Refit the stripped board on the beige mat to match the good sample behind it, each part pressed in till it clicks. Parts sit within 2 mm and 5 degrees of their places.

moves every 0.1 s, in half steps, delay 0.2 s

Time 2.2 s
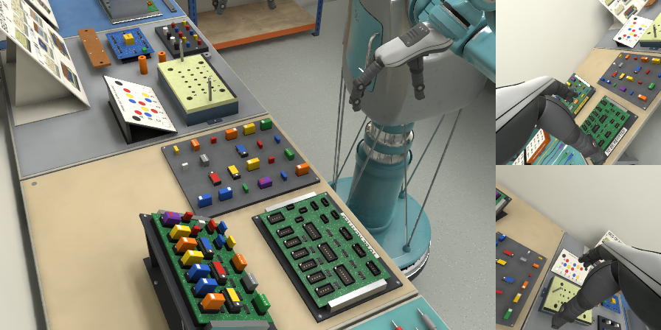C542 R499618507500600500402500480096t515488623i521606624m504606625e512578584 L561621426500600500598500520096t515512623i521394624m504394625e636621418

hold
R500494500 L500494500
R503478501e508478502 L503480501e480502492
R503462501e514458503 L503464501e468494488
R503448501e518446502 L503450501e471478488
R503444501e518446502 L501444502500500500500e473464489
R500452500e516452502 L500450500e480464492
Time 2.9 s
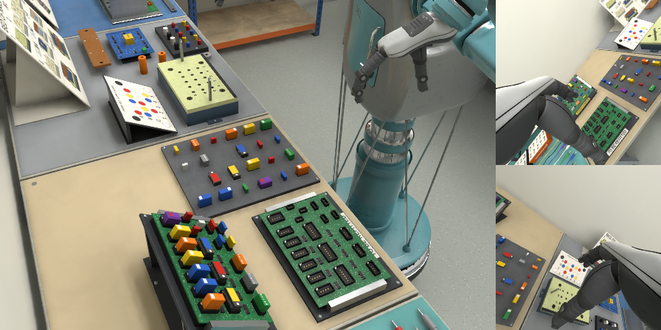C542 R500610507500600500402500480096t515488623i521606624m504606625e514571585 L561613426500600500598500520096t515512623i521394624m504394625e631619416

R497460499e513458501 L497458499e485468495
R497462499e511460502 L497462499e486468497
R497466499e508462502 L497466499e487472499
R497482499e506470501 L497480499e487486502
Le487502502
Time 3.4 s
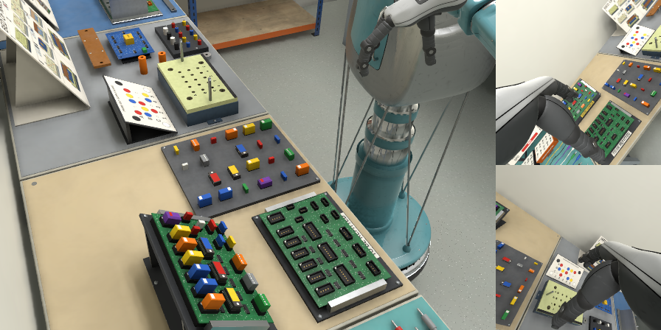C542 R499599507500600500402500480096t515488623i521606624m504606625e518559585 L561602426500600500598500520096t515512623i521394624m504394625e626610414

hold
hold
hold
hold
B502498505
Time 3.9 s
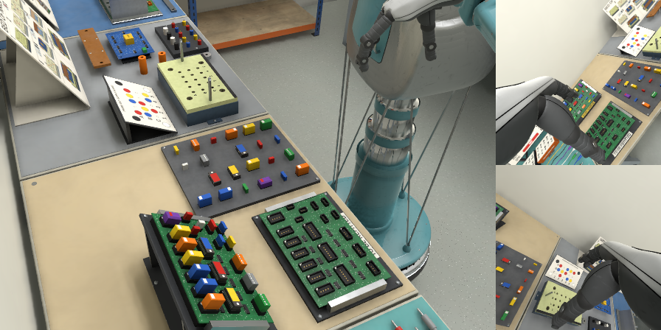C542 R499598507500600500402500480096t515488623i521606624m504606625e518557585 L560601426500600500598500520096t515512623i521394624m504394625e624610415

R500500500 B506494518
B512489536
B518484551
B521482558
B520483556
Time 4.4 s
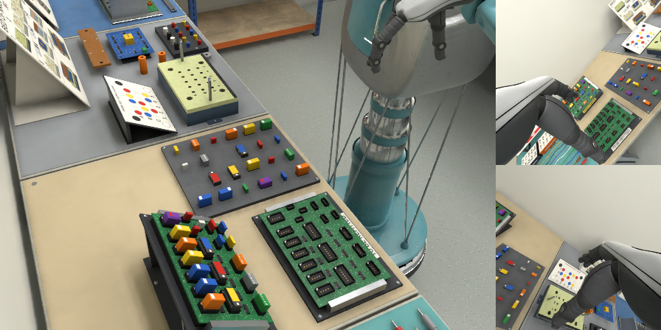C542 R498598500500600500404500470096t515488623i521606624m504606625e509557579 L567601425499600500596500530096t515512623i521394624m504394625e632610420

B516486546
B510491529
B503497511
hold
hold
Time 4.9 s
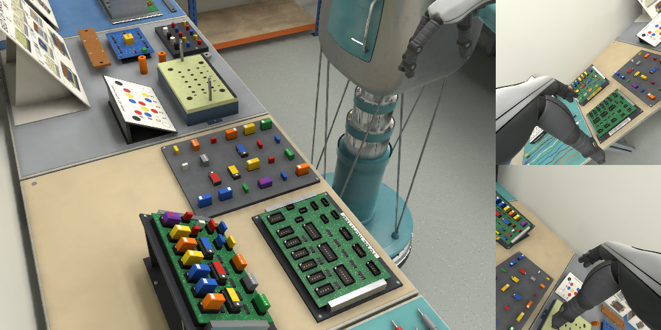C542 R497598489500600500410500457096t515488623i521606624m504606625e497557569 L576601425500600500590500543096t515512623i521394624m504394625e641610429

hold
hold
hold
hold
hold
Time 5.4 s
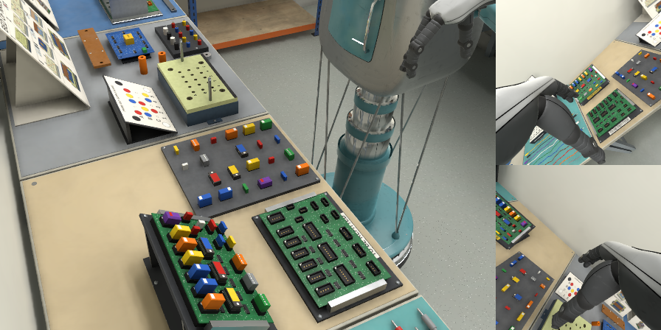C542 R498598489500600500410500457096t515488623i521606624m504606625e498557570 L576601425500600500590500543096t515512623i521394624m504394625e641610428

Lm500503500
Li498500500m500520498
Li496500500m500547483
Li495500500m502556459
Lm502540454
Li498500500m502516466
hold
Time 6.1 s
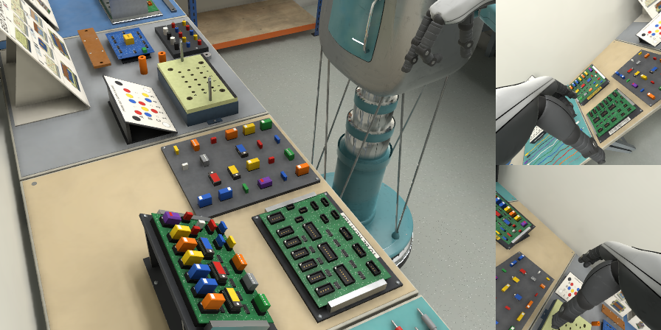C542 R498598489500600500410500457096t515488623i521606624m504606625e498557570 L576601425500600500590500543075t515512623i517395624m505449598e641610428

hold
hold
hold
L496504498
L492508495503498501500
L488514493506496501500e493510500
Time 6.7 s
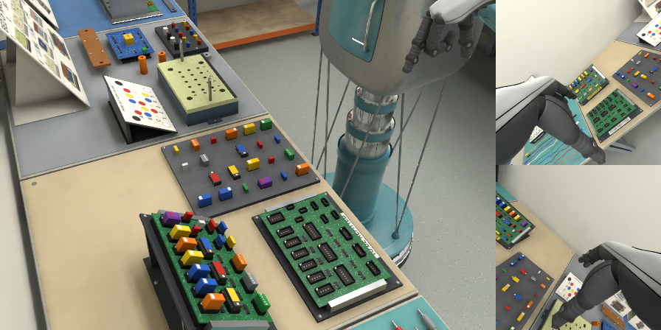C542 R498598489500600500410500457096t515488623i521606624m504606625e498557570 L576601425500600500590500543072t515512623i516395624m506456574e641610428

L483520492508494502500e487516499
L476524489508492502500e487518499
L472530490508492502500e486518500
L465536490510492501500e483522499
L460542490511490502500e477524501
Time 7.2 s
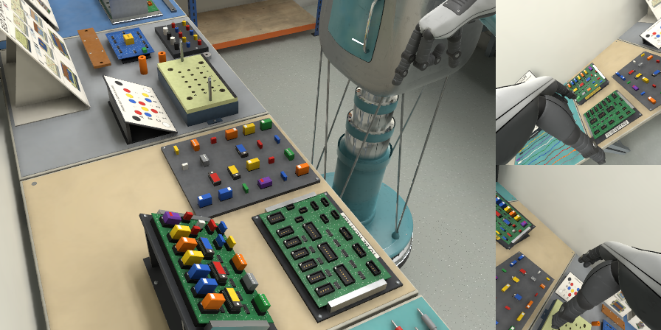C542 R498598489500600500410500457096t515488623i521606624m504606625e498557569 L571607423498600507588498548072t515512623i516395624m506456574e639614428

L454544492511490502500e474526500
L449550495512490500500e473528499
L442554500512492500500e466530499
L438556504510492501500e462532501
L433558511507494500500e458530501
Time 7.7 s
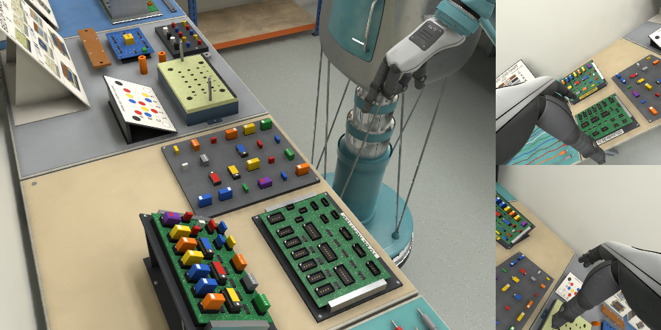C542 R498598489500600500410500457096t515488623i521606624m504606625e498557569 L558619421498598518584492554072t515512623i516394624m506456574e631621428

L430560517506496498500e455528501
L427560524506498498500e452528503
L423560529e449524502
L423558536499500498500
L425554542497502499500
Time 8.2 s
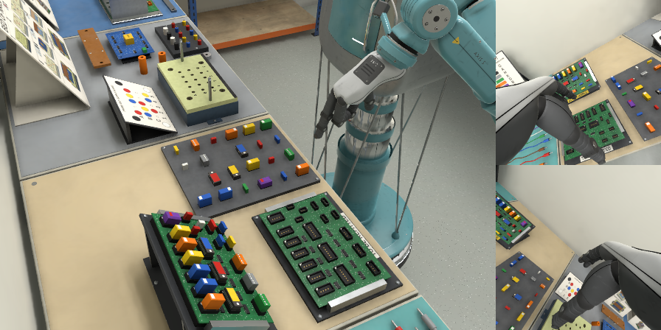C542 R498598489500600500410500457096t515488623i521606624m504606625e498557569 L539635427499597523581487557072t515512623i516394624m506456574e619627428

L427550545496504498500e447514503
L432548549494506499500e450506504
L436544549491506501500e452504503
L440540551489508502500e453504505
L446536549488508500500e454500503
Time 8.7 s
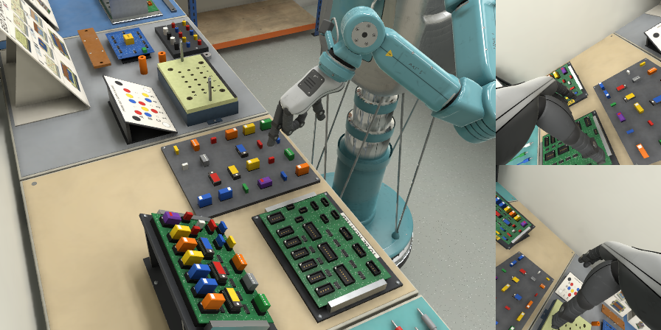C542 R498598489500600500410500457096t515488623i521606624m504606625e498557569 L522647437501598520583488554072t515512623i516394624m506456574e607630429

L452532548488510500500e457496504
L457528545489510502500e462496504
L464524540488508503500e466496503
L469520537489508502500e469496504
L475516531489508502500e473494503
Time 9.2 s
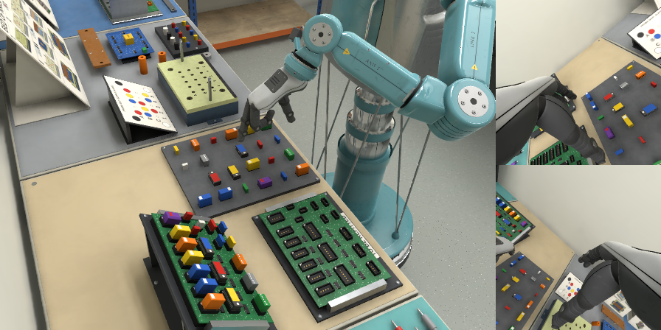C542 R498598489500600500410500457096t515488623i521606624m504606625e498557569 L509656450502600508587495548072t515512623i516394624m506456574e593630430

L480514525492506503500e481494503
L486512519494506502500e485496503
L490508511496504501500e488498500
L494504506e494498499
hold
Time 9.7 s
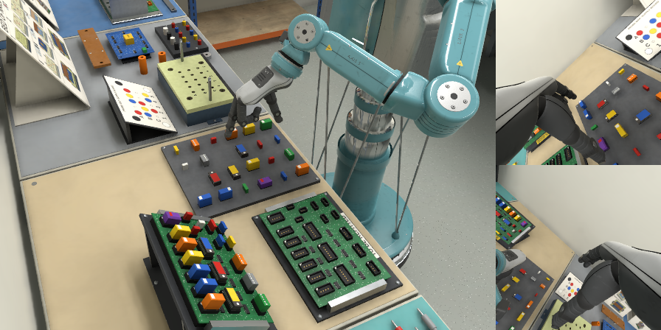C542 R498598489500600500410500457096t515488623i521606624m504606625e498557569 L504660456501600500590499543072t515512623i516394624m506456574e588629431

hold
hold
hold
L503510498t500498501i500502501
L506520494t500493501i499507501
L507526493t500488501i499511501
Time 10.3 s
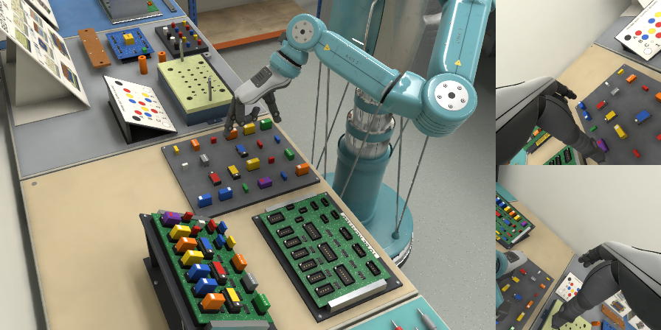C542 R498598489500600500410500457096t515488623i521606624m504606625e498557570 L503660456500600500590500543072t515512623i516394624m506456574e588629431

L507524493t500487501i500512501
L509524492498502501500t500490500i500513500
L509524492t500495499i500513500
L507524493t500497498i500512500
L506524491t500492499i500512500
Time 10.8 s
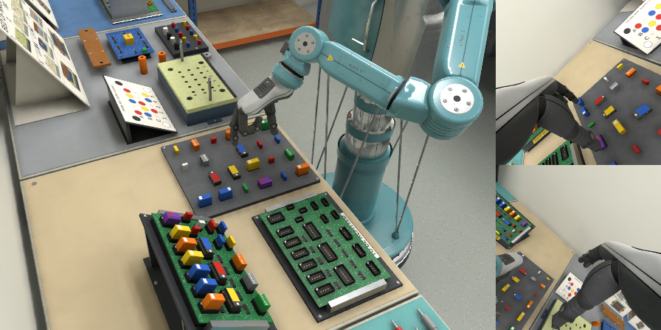C542 R498598489500600500410500457096t515488623i521606624m504606625e498557570 L505667454500600500590500543048t515497625i515412625m506456574e592630431

L507524493t500488500i500507500
L507524493t500488500i500505500
L507524493t500489500i500504500
L509524492t500491499i501512498m500500499
L507524493t500501500i500502500m500501500
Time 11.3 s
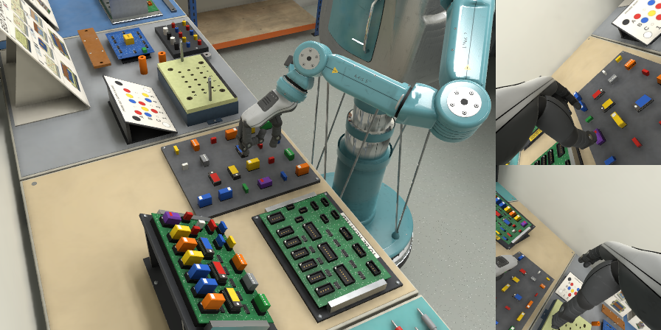C542 R498598489500600500410500457096t515488623i521606624m504606625e498557570 L507673452500600500590500543029t515485624i515425625m506456574e596632431

L507524493t500498500m500500501
L507524493t501488498i501510498m500500499
L508524490t500499500i500498500m500499500
L507524493t500501500
L507524493t499505501m500500501
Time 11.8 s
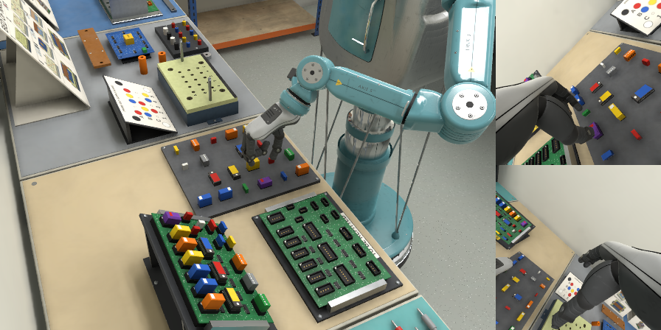C542 R498598489500600500410500457096t515488623i521606624m504606625e498557570 L509679450500600500590500543014t516475623i516435624m506456574e599633431

L507524493
L507524493
L505514497
L502504499
L500500500
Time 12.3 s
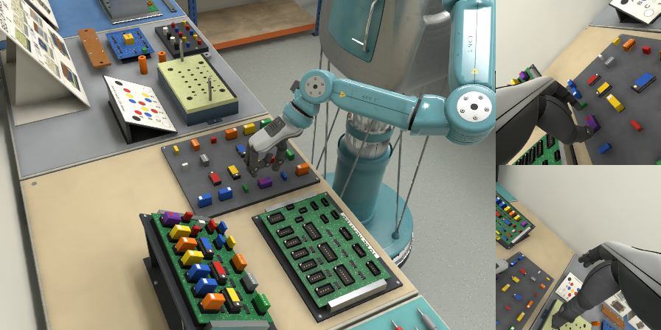C542 R498598489500600500410500457096t515488623i521606624m504606625e498557570 L511686448500600500590500543022t515479624i516428625m506456575e602634432

hold
L500502500
L500514500
L500526500
L500528500500498500500
L500524500
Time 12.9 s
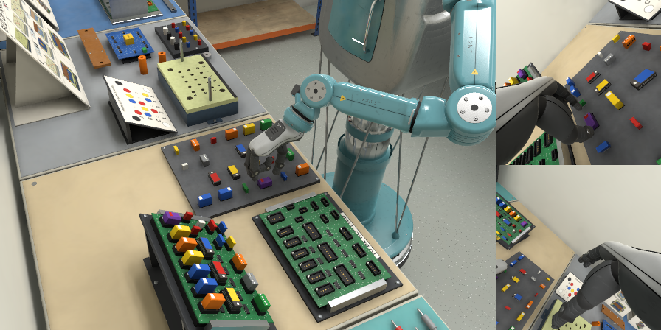C542 R498598489500600500410500457096t515488623i521606624m504606625e498557570 L511688448500600500590500543022t515479624i516428625m506456575e602635432

L500514500
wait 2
L500500500
Lt500497500i499502500
Lt500495500i499504500
Lt500495500i500504500
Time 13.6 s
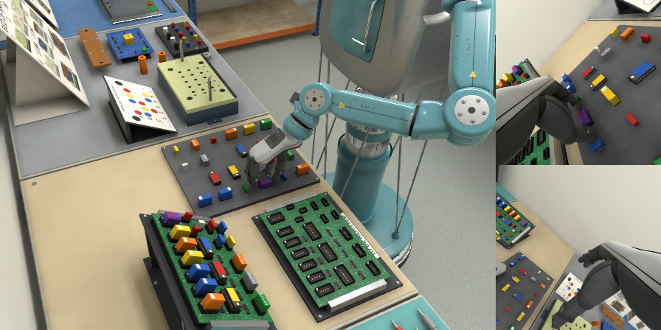C542 R498598489500600500410500457096t515488623i521606624m504606625e498557570 L511692448500600500590500543022t515479624i516428625m506456575e602636433

Lt500496500i500504500
Lt501500500i500501500
Lt500496499i500505499m500500499
Lt500490498i501510498m500500497
Lt501487497i502513497
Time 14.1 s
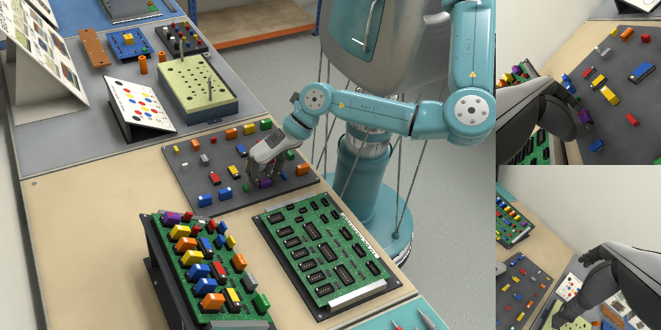C542 R498598489500600500410500457096t515488623i521606624m504606625e498557570 L511692448500600500590500543015t515474624i515432625m506456574e602636433

L500496500m500500497
L500478500t501488497m500500497
L499456496i501512497m500500497e499478484
L505436478m500500497e505462475
L510430453m500500497
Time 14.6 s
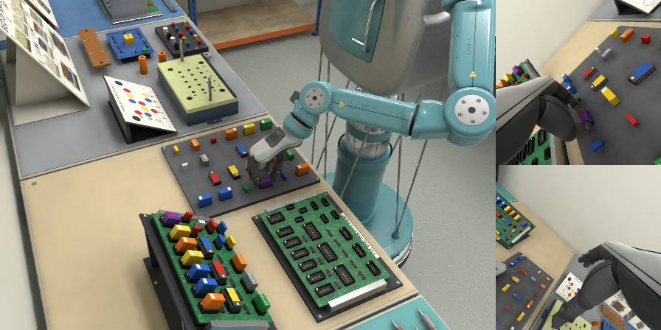C542 R498598489500600500410500457096t515488623i521606624m504606625e498557569 L511689448500600499590500543012t515472624i516434625m506456570e602634432

L515450424
L519480401m500500497
L519506394499500503500
L519520404m500500497
L513534439
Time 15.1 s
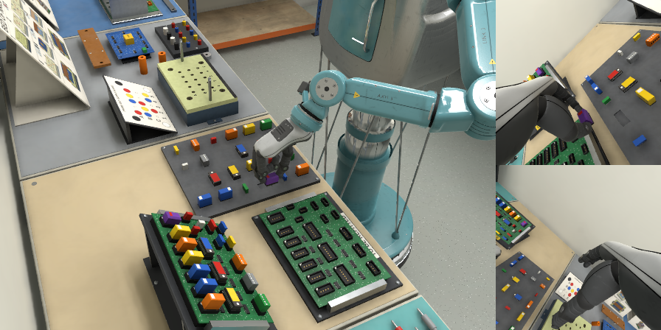C542 R498598489500600500410500457096t515488623i521606624m504606625e498557570 L515677431500600500590500543012t515472624i515434625m507456566e609623425

L506540472
L501530494m500499499
L500512500
hold
hold
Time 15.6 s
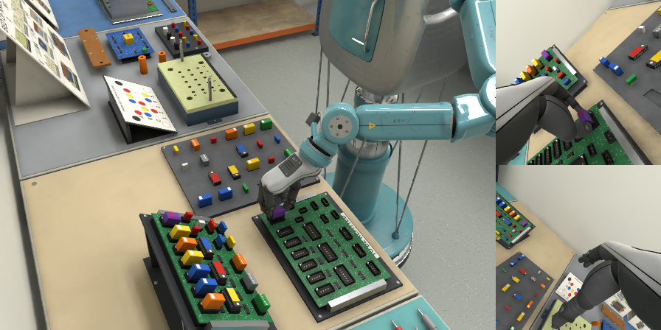C542 R497598489500600500410500457096t515488623i521606624m504606625e498557570 L517685419499600499590502543012t515472624i515434625m507456563e611624426

L499502503498502501500
L499502503498504504500
L500504500
L499506498
L500508500
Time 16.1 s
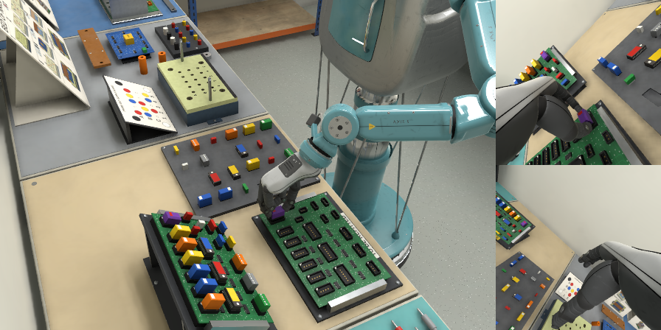C542 R498598489500600500410500457096t515488623i521606624m504606625e498557570 L517685420497600498591503542012t515472624i515434625m507455563e612624426

L500508500
hold
L500502500
hold
hold
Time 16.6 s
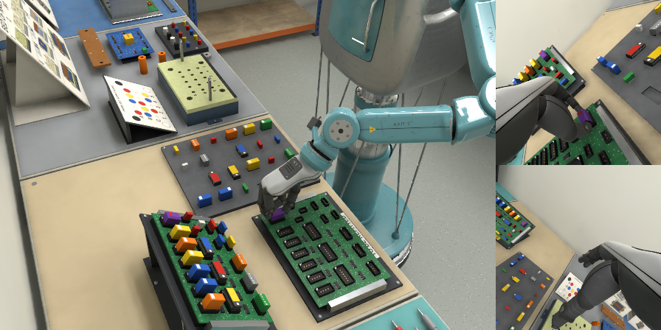C542 R498598489500600500410500457096t515488623i521606624m504606625e498557570 L516687420497600498591504542012t515472624i515434625m507455563e612625426

Lt501494499i501506499
Lt500501500i500501500
Li500499500
Lt500502500i500499500
Lt500502500i500498500
Lt500503500i500497500
Lt500503500i500497500
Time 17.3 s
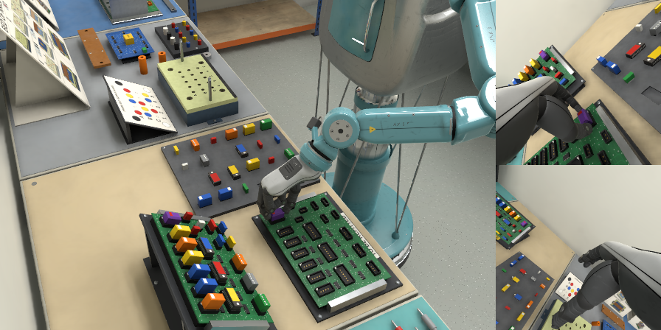C542 R498598489500600500410500457096t515488623i521606624m504606625e498557570 L516687420497600498591504542015t515474624i515432625m507455563e612625426

Lm500501504
Lt500502500m500501506
Lm500500507
L500488500502500496500i500499500m500500506
L500466500505498490500m500500505
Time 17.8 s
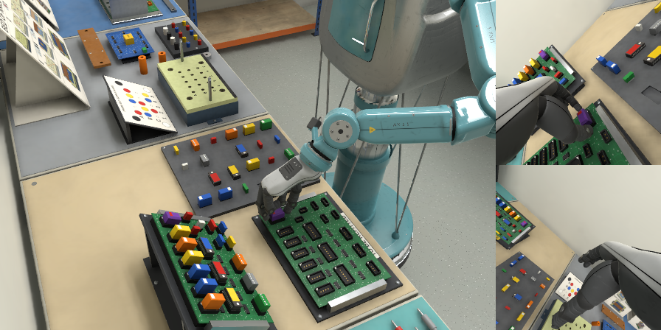C542 R498598489500600500410500457096t515488623i521606624m504606625e498557570 L516687420497600498591504542019t515477624i515429625m507456567e612625426

L509460503508498483500m500501503
L528478513508498480500m500500502
L531498515508498483500m500500502
L518510510
L506516501
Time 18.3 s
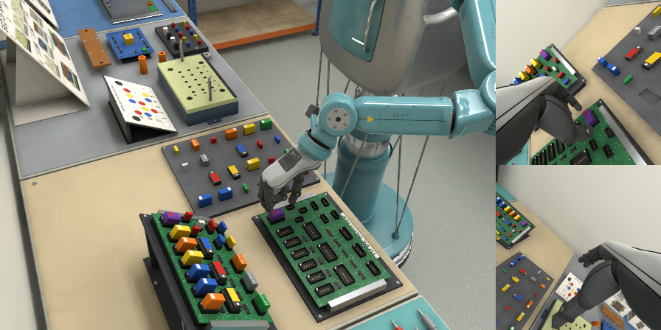C542 R497598489500600500410500457096t515488623i521606624m504606625e498557570 L520681422509600504590490543020t515478624i515428625m507457573e611621424

L503524498
L507528496
L511538495
L514542496498500501500
L515542497494500509500i500496501e520502501
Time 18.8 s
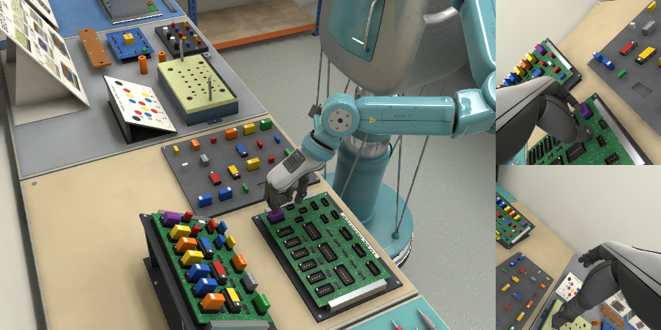C542 R498598489500600500410500457096t515488623i521606624m504606625e498557570 L521683422509599505590490543019t515478624i515430625m507457574e611622425

L516542499494500509500i499494502
Li499492502
L513538498i498491503
Li498490503
Li498489503
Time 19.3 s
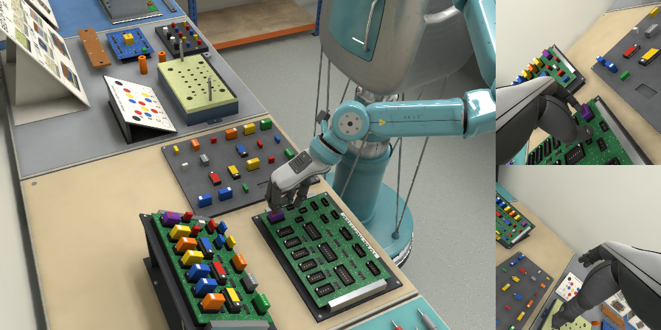C542 R498598490500600500410500457096t515488623i521606624m504606625e498557570 L521684421497600500590502543018t515478624i516433623m507457574e615621425

L509520503t500495500i499498502
L502488511i499500501
L481472534i499503500
L454472568t500499500i500502500
L442486590500500500500t501489497i502512497m500500498
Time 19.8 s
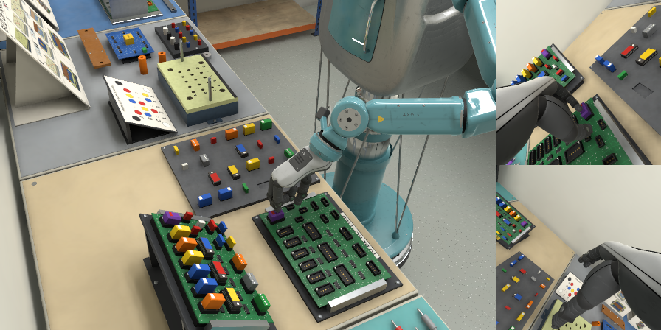C542 R497598489500600500410500457096t515488623i521606624m504606625e498557569 L520681424501600501590499543014t515473624i515432625m507457574e614621424

L435496595t500499500i500501500m499500500
L436500592498500501500t501490498i501510498m500500499
L437500594t502478492i503521492m500500498
L437500594t500499500i500502500m500500501e418534542
L436500592t499510503i498490503e415526546
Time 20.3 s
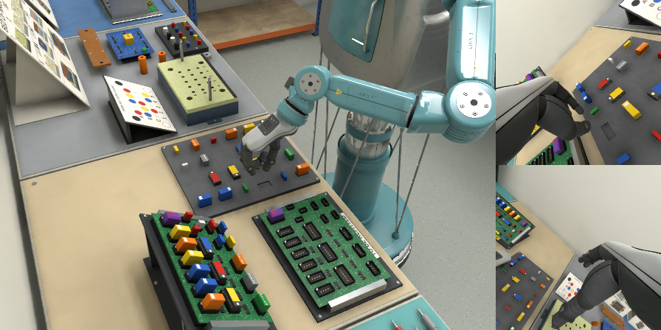C542 R498598489500600500410500457096t515488623i521606624m504606625e498557569 L504679449501600500590499543000t516462622i517445622m506457573e595633432

L436500592i498488504e417524552
L437500594e420522560
L437502594499500503500e423516565
L440506592i500499500e427510567
L451516575
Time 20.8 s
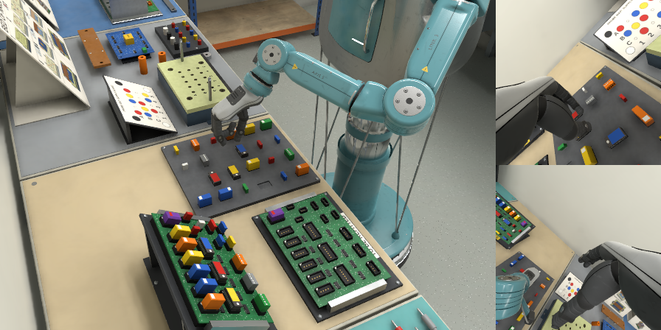C542 R498598489500600500410500457096t515488623i521606624m504606625e498557569 L488679474501600500590499543010t515471624i515436626m506457575e573639447

L469534547
L485536522
L497522507
hold
hold
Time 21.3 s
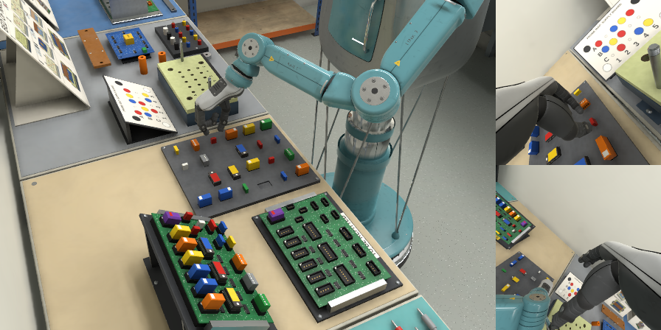C542 R498598489500600500410500457096t515488623i521606624m504606625e498557569 L480686485500600500590500543010t515472625i515436625m506457575e565642457

L501514502
L501526504
L501530504
L500526500
L502516499
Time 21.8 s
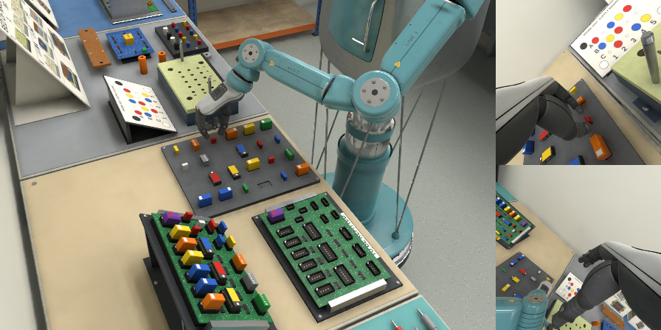C542 R498598489500600500410500457096t515488623i521606624m504606625e498557570 L480690486500600500590500543010t515472625i515436626m506457575e566643458

hold
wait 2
Lt500494500i500505500
hold
Lt500494500i500506500
Lt500497499i500503499
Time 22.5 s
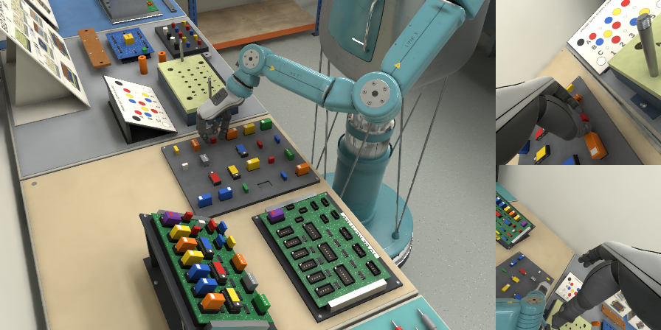C542 R498598489500600500410500457096t515488623i521606624m504606625e498557570 L481692485500600500590500543007t515469625i515438626m506457575e567644458

Lt500493498i501507498m500500498
Lt501489496i502511496m500500497
Lt501487496i502513496m500500497
Lm500500497
L500490500m500500497
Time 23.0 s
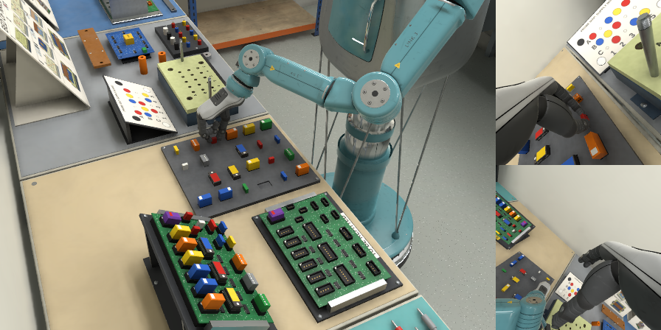C542 R498598489500600500410500457096t515488623i521606624m504606625e498557570 L481692485500600500590500543001t515465624i516441625m506457573e567644458

L500470500m500500497
L505448492m500500497
L516430480e504478466
L532436458499498503500m500500497e525478450
L552464433e553486439
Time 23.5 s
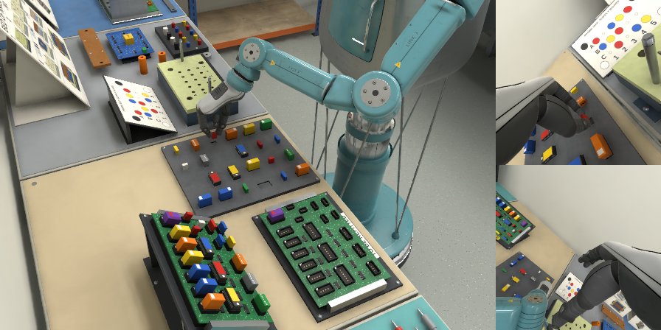C542 R498598489500600500410500457096t515488623i521606624m504606625e498557570 L481684484500600500590500543001t515465624i516442625m506456568e567641455

L563488418498498501500m500500497e573492436
L568498415e583488436
L566500414499500503500t502489496m500499497e585482440
L567500413499498503500e588476445
L568502415e590470451
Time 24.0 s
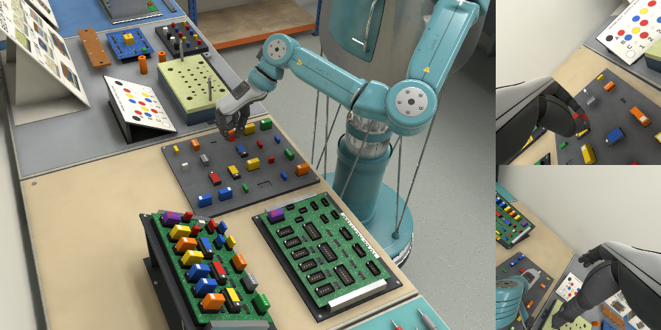C542 R498598489500600500410500457096t515488623i521606624m504606625e498557570 L496677465498600499590503544001t515465624i516442625m507456565e585637438

L567500413498498501500e589462456
L567500413e587454462
L566500414498498501500e585448466
L563506418
L561518425
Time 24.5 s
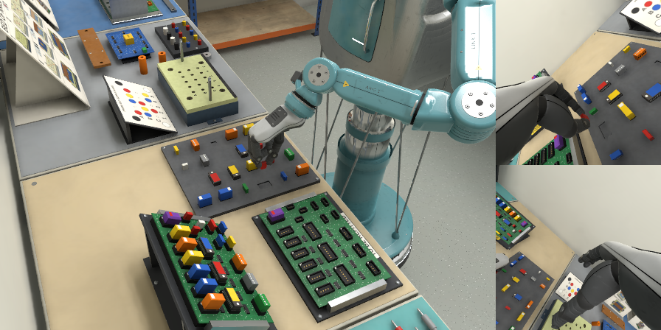C542 R498598489500600500410500457096t515488623i521606624m504606625e498557570 L513677442496600498589505545001t515465624i516442625m507455563e608626427

L545528442499498503500
L524540470
L508536490500500500500
L502520499
hold
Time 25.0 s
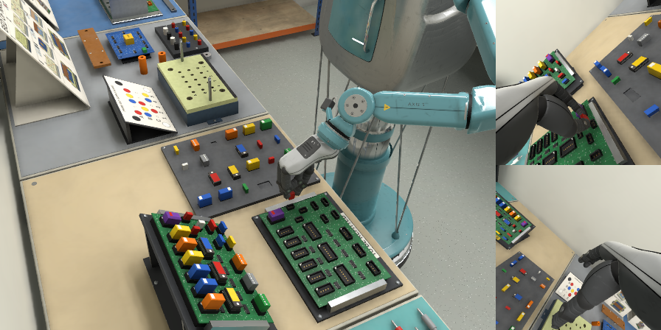C542 R498598489500600500410500457096t515488623i521606624m504606625e498557570 L525683428494600497588507546001t515465624i516442625m507455563e619621425

hold
hold
L497500499501500497500
L494502499501502494500
L497504499
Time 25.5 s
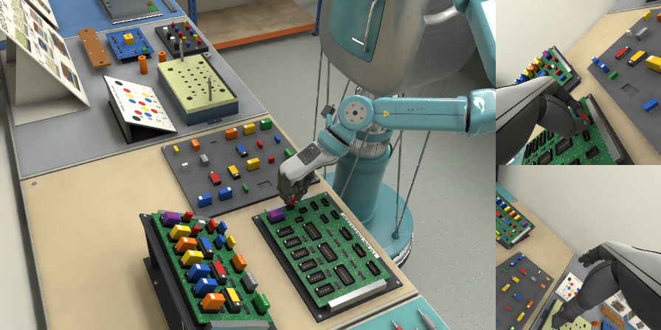C542 R498598489500600500410500457096t515488623i521606624m504606625e498557570 L525685428495600497589506546001t515465624i516442625m507455563e619621425

L500508500
L500508500
L500508500
hold
L500502500
